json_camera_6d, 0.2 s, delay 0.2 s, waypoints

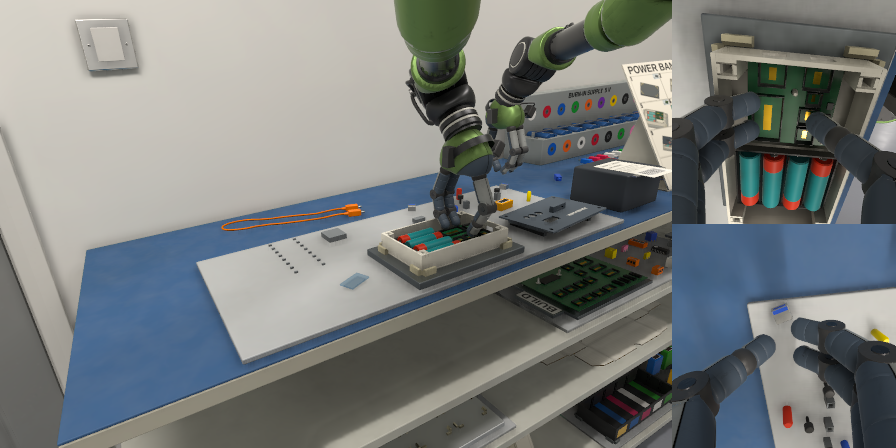R 387 -135 949, 10 94 33, 45 25 -85, 12, tips 0 -15 145, 12 14 146, -12 14 146. L 208 -1 678, 6 93 38, 46 31 -83, 34, tips 0 25 145, 12 -25 147, -12 -25 147. Base. Camera 308, -7 -93 -36
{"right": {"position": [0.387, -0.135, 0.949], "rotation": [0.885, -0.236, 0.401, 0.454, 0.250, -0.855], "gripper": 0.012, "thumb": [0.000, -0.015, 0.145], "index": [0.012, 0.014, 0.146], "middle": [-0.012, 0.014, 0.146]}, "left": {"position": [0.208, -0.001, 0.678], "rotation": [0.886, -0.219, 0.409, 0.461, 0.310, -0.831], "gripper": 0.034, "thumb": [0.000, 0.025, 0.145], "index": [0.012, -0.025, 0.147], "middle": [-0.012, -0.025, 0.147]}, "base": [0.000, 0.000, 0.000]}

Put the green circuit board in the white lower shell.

{"right": {"position": [0.390, -0.108, 0.961], "rotation": [0.856, -0.252, 0.452, 0.507, 0.227, -0.832], "gripper": 0.012, "thumb": [0.000, -0.016, 0.146], "index": [0.012, 0.014, 0.146], "middle": [-0.012, 0.014, 0.146]}, "left": {"position": [0.207, -0.012, 0.673], "rotation": [0.887, -0.223, 0.404, 0.457, 0.302, -0.836], "gripper": 0.042, "thumb": [0.000, 0.030, 0.146], "index": [0.012, -0.028, 0.146], "middle": [-0.012, -0.028, 0.146]}, "base": [-0.001, 0.000, 0.000]}
